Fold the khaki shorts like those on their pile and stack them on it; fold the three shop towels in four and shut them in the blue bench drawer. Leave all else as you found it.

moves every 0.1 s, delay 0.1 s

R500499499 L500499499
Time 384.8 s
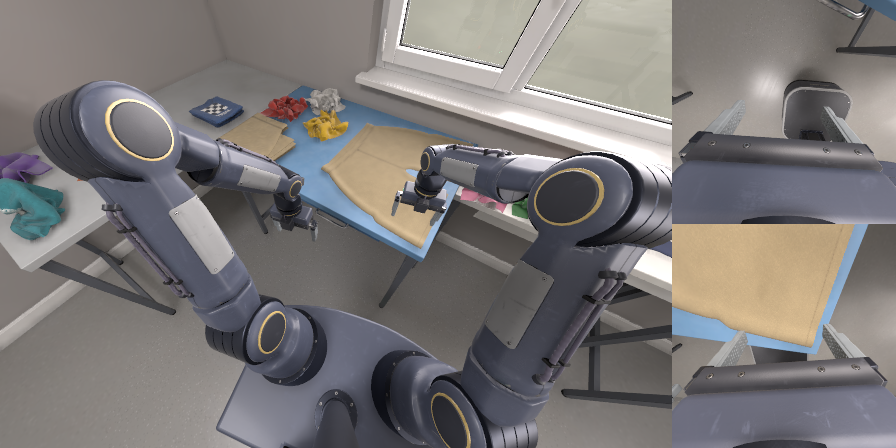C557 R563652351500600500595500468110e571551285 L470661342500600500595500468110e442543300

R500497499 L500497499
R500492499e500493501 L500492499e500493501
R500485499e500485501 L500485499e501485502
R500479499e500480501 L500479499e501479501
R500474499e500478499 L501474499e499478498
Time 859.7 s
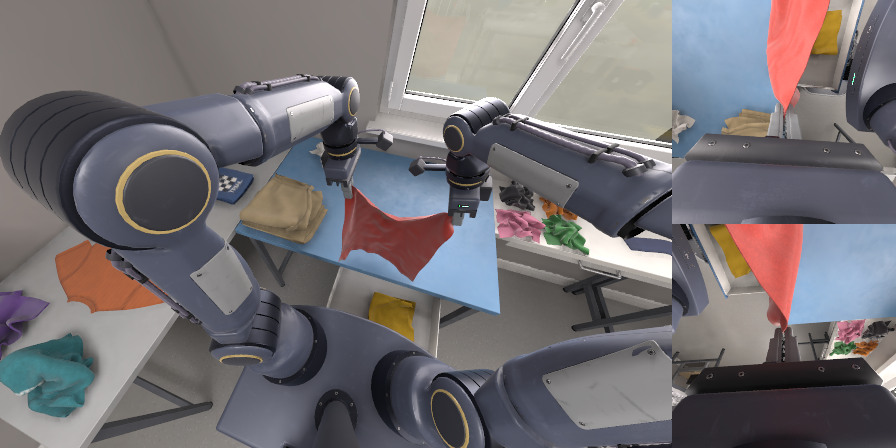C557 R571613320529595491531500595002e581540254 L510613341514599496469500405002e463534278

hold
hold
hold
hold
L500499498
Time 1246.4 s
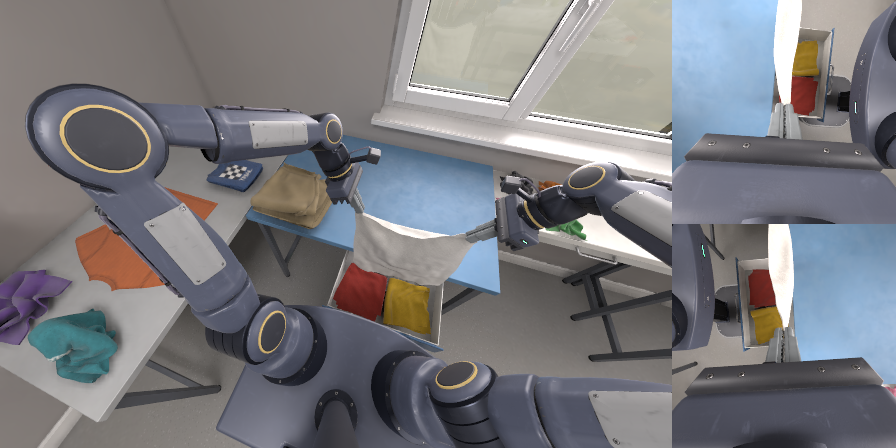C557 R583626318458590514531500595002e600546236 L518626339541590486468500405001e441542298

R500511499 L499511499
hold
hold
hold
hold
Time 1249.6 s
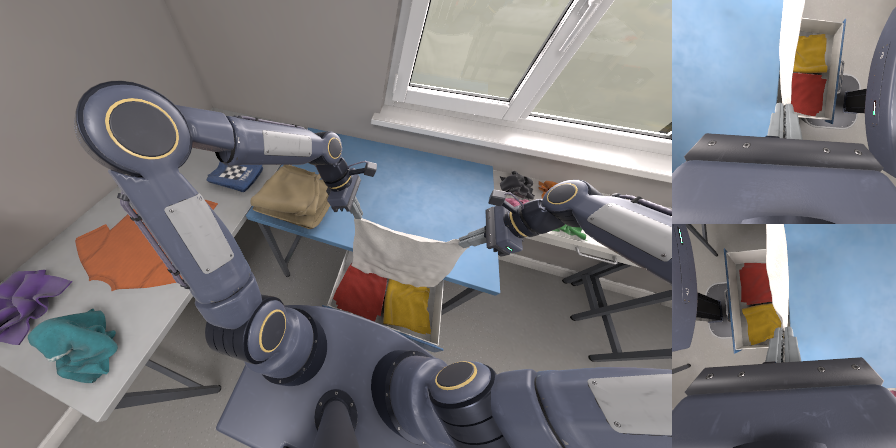C557 R586638323459590516532497595002e607551243 L519638345542590488469502405001e444546307

R507505523503502499500 L507505522503498499500
R507506523503502499500 L508505523504498499500
R508506523504502499500e512513514 L508506523504498499500
R508507523504502498500 L507507523503498499500
R507508523504502498500 L507508523504498498500
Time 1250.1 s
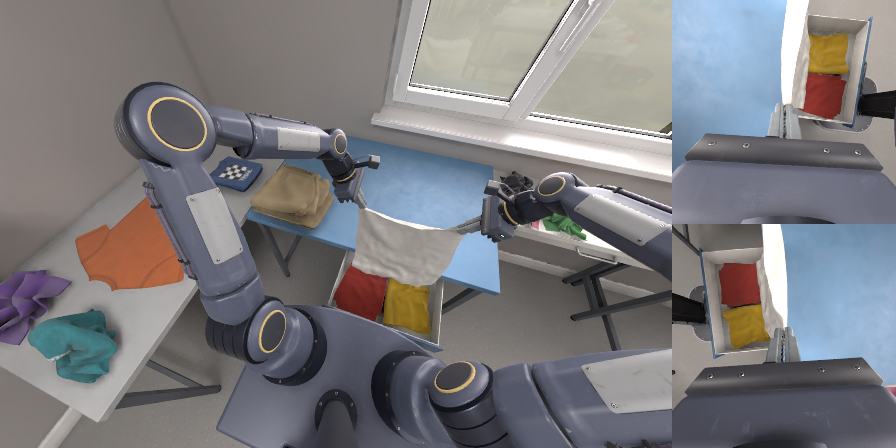C557 R590641334461589522535492593002e612556249 L523641356544590494472507404001e447549313

R507509524504502499500 L507509524504498498500
R508509524504502499500 L507510524504498499500
R508510524504502499500 L508510525504498499500
R508511525504502498500 L508510525504498499500
R507511524504502498500 L507511524504498499500
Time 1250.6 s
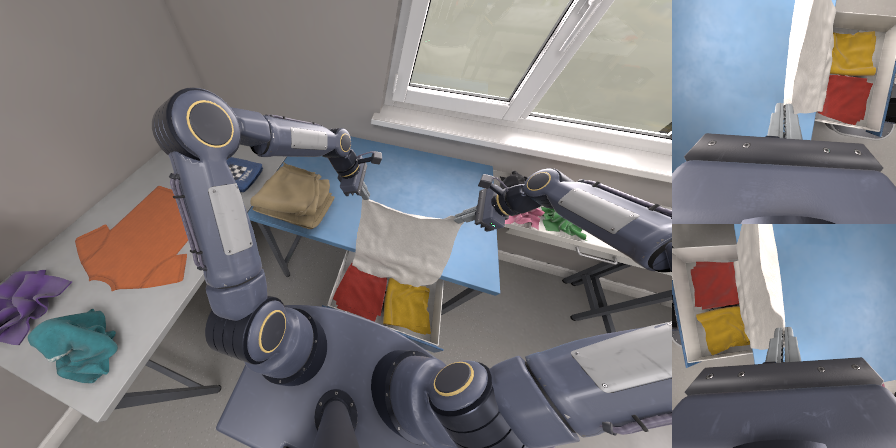C557 R595648349464589530538485591002e616564259 L528647371546589502476515404001e452556323

R507510524504502499500 L507511523504498498500
R507510521503502499500 L507511521504498498500
R507511519503502499500 L506511520503498499500
R506512519503502499500 L506512519503498499500
R505513518503502499500 L505513518503499499500
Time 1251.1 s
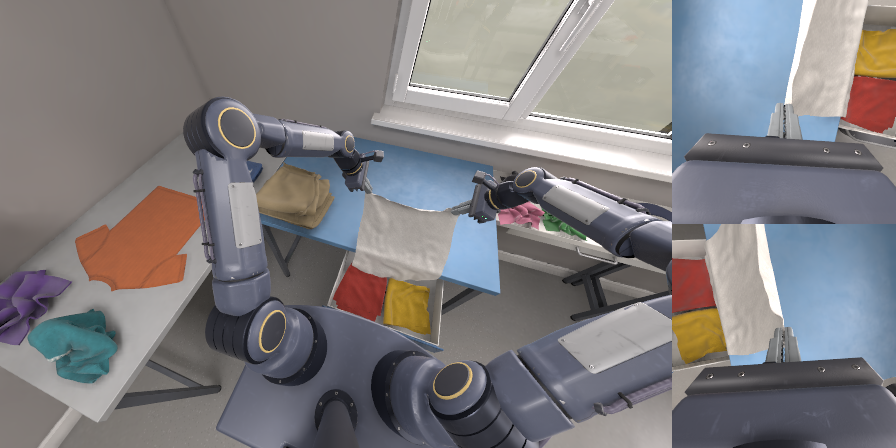C557 R599654361467587536541479589002e618571268 L532654383548587509479521404001e456562330

R505513517503502498500 L505513517503499499500
R505513517503501499500 L505513517503499499500
R506513518503501499500 L506513517503498499500
R506512517503501499500 L505512517
R505510517503501499500 L505510517502499499500
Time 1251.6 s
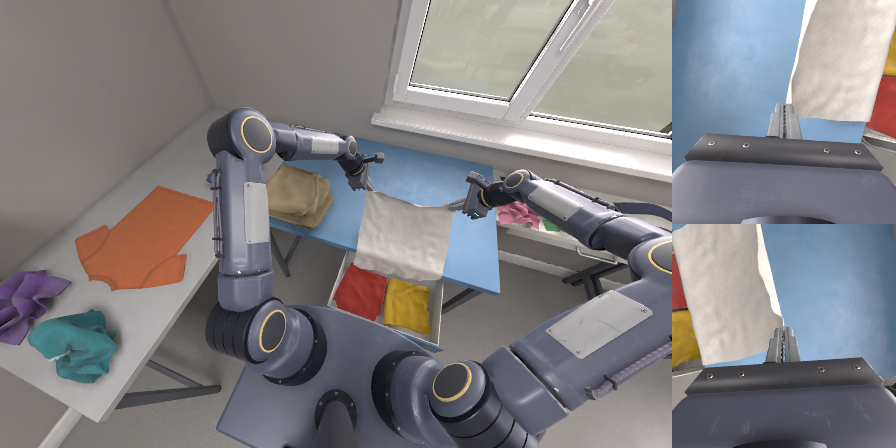C557 R602661370469586540542475587002e619577273 L535661392549586513481525405001e459568335

R505509517502502499500 L505509518503499499500
R506508518502502499500 L506508518503499499500
R506508518503501499500 L506508518503498499500
R506508519503501499500 L506507519
R506506520503501499500 L506506520503499499500
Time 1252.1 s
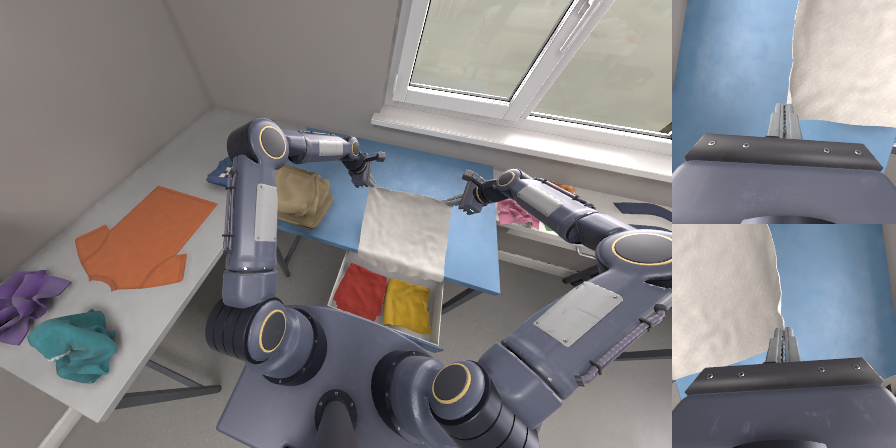C557 R606667381471585545544470585002e618587282 L539667403550585518484529406001e464578341

R506505520502501499500 L506506520503499499500
R506505518502502499500 L506505519
R505505517502502499500 L506504517502499500500
R505503516502501499500 L505503515502499499500
R505501515502501499500 L504501515502499499500
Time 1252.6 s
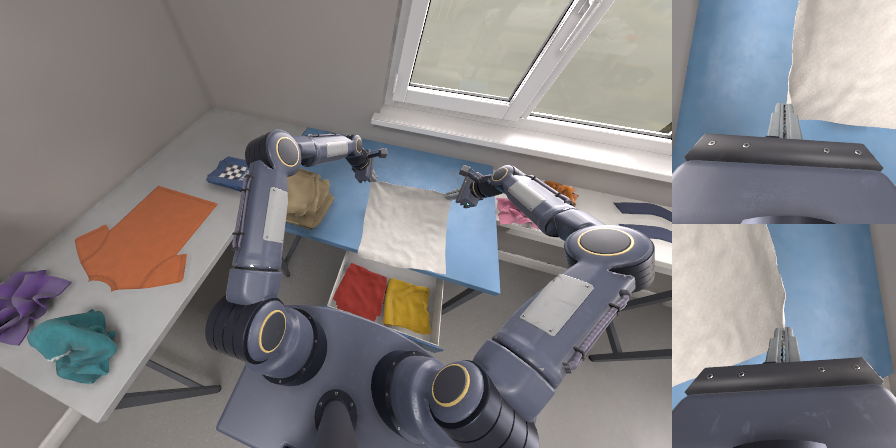C557 R608670390473584548545467583002e616593287 L542669412550584521485533407001e468585343

R504500514 L503501514502499499500
R502500512 L504500511
R503500510502500500500 L503500510501499500500
R502500505 L502499506
hold
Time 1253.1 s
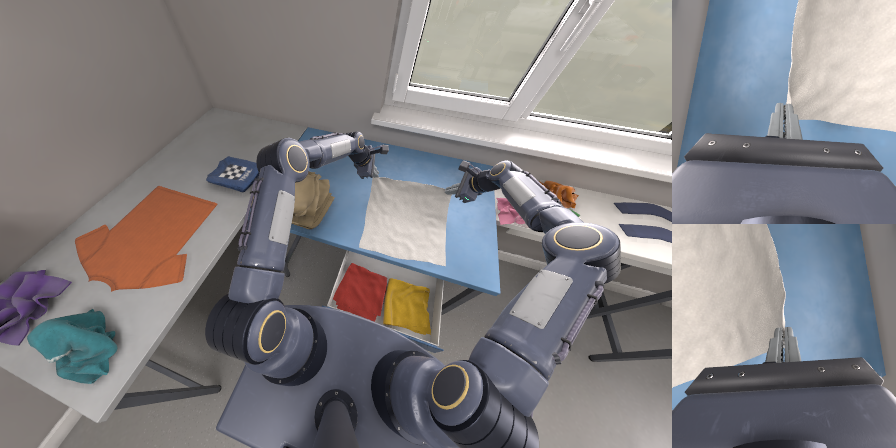C557 R611670397474582550545465582002e614599293 L544670419550583524487534407001e472591345

L499499499
hold
hold
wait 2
R498496492500501499500 L497496490501500499500
R496494485501502499500 L496494481502500499500
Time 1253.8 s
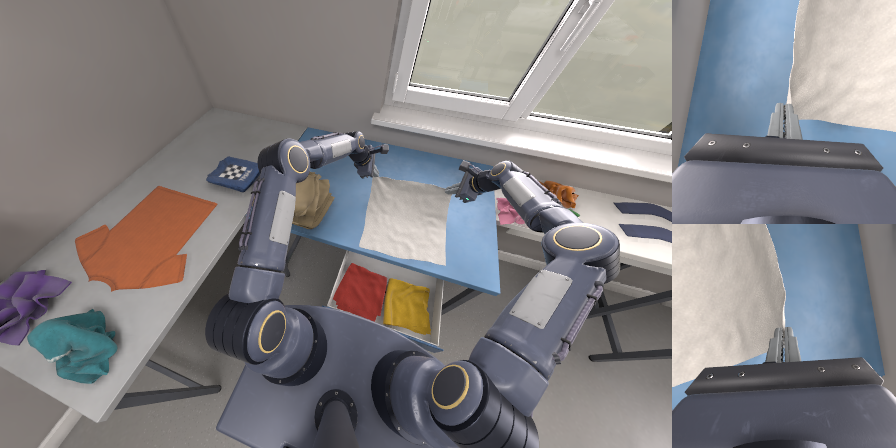C557 R611670396474582550545465582002e614598292 L544670419550583524487535407001e471590345

R496492482502502499500 L494493477
R497495482502501500500 L495495478501500500500
R497496482501501500500 L495496479502500500500
R496496482501502500500 L496497479502500499500
R496497482502502499500 L495497479
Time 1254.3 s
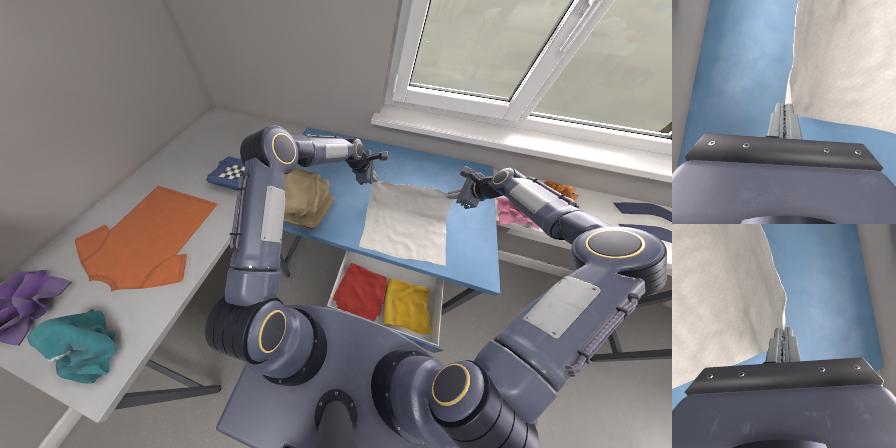C557 R609668388476582553547462580002e618588283 L542668408551582527488538408001e465579341

R496498481 L495498478501500499500
R496498482502501499500 L495498478502500500500
R496498482502502499500 L495499478502500500500
R496499482502502500500 L495499480502500499500
R496499482502502500500 L495499480502500499500
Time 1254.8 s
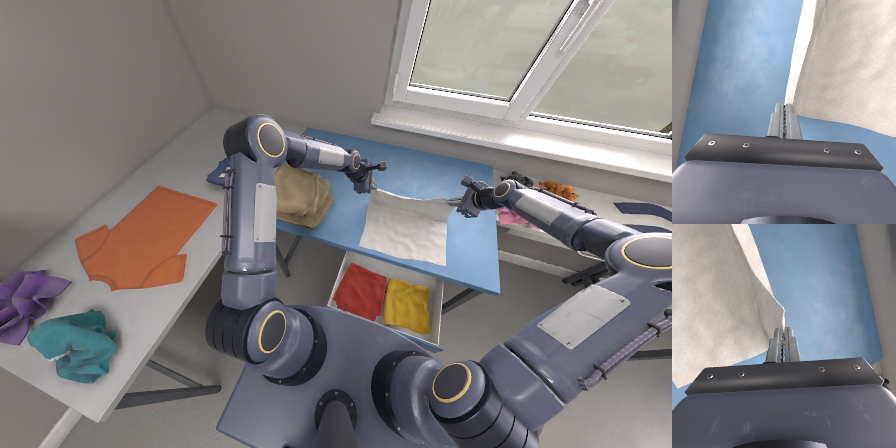C557 R607667378479580556549459577002e620581276 L539667397552580529488541410001e462571337

R496500482 L495500479
R496500482502501499500 L496501479502500499500
R496502482502502499500 L496502480502500499500
R496503481502502499500 L496503480502500499500
R496505481502502499500 L496505480
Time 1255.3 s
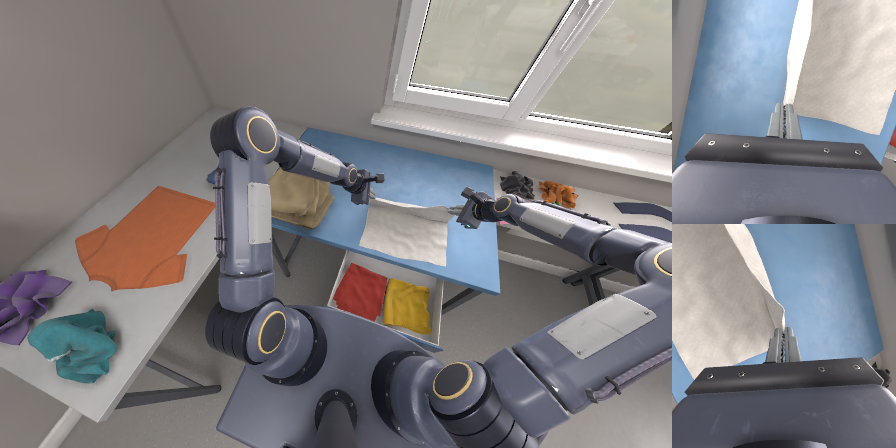C557 R606668369482578560551456573002e620576270 L537668386553578532489544411001e461566333

R496506481502502499500 L495506480502500499500
R496507482502502499500 L495506481502500499500
R496507482502502499500 L496507481502500499500
R496507483502502499500 L496508482502500500500
R497508483502502499500 L496509482503500500500
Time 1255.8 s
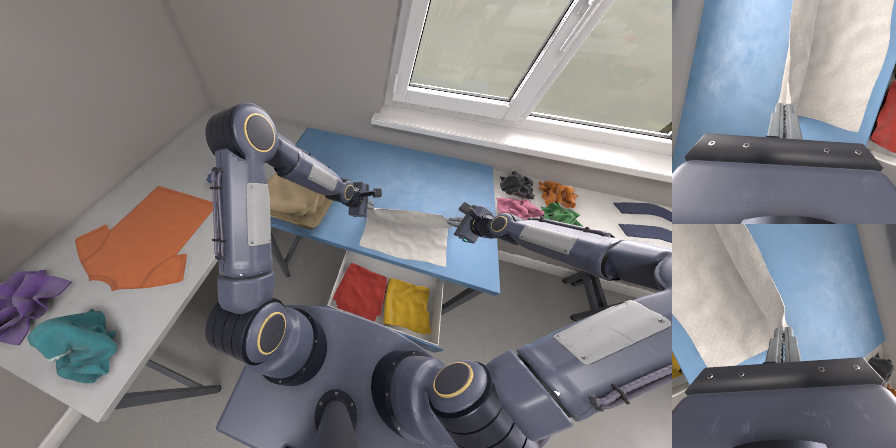C557 R604672359485576563553452570002e620573266 L535672376555576535490547412001e462564332

R496508484502502499500 L496509483503500499500
R496510484502502499500 L496510483502499499500
R495511484503502499500 L496512483502499499500e504506504
R496513484503502499500 L496513484503499499500e504508506
R496514485502502499500 L496514485503500499500e505510507
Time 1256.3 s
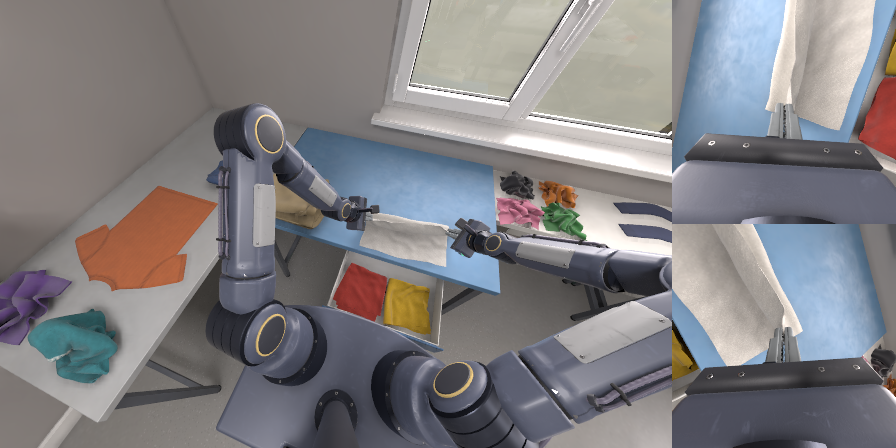C557 R602677351489573567555448566002e620572266 L533678367555574539491551415001e465566333

R497514487502502499500 L496514486502500499500e507510507
R497514487503502499500 L496514487502499498500
R497513488503502499500 L497512488503499498500
R497512490502501499500 L497512489503499499500
R497511491502501499500 L498512490502499500500
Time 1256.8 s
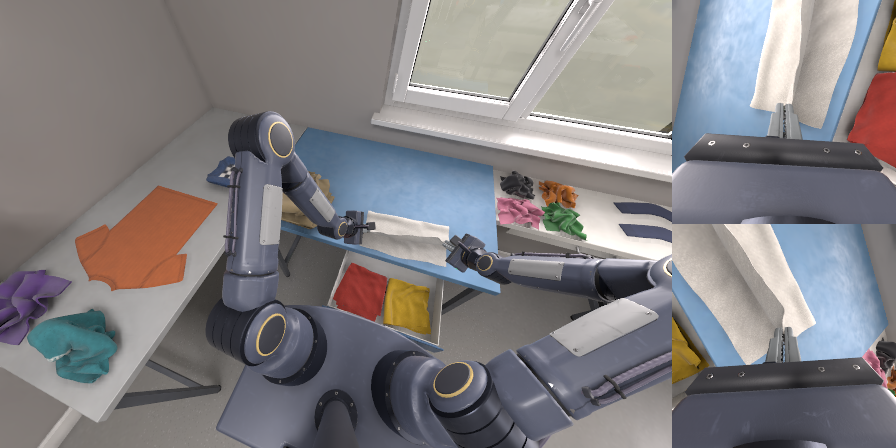C557 R601684345492571570556445562002e621575268 L532684361556571542493555417001e468570336

R497510491502501499500 L498511491502499499500
R498510491502501499500 L498510492502499499500
R498510492502501499500 L497511492502499499500
R497511493502501499500 L497510492502499499500
R498510494502501499500 L497510494502499499500
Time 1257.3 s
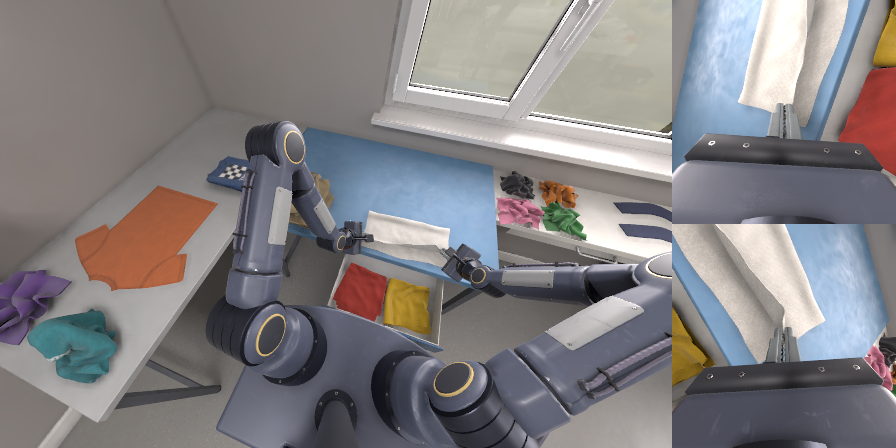C557 R599691340495568573556441558002e623581270 L531691356557568546496558419001e473578340

R498509494502501499500 L498509495502499499500
R499505496 L499505497
hold
hold
hold
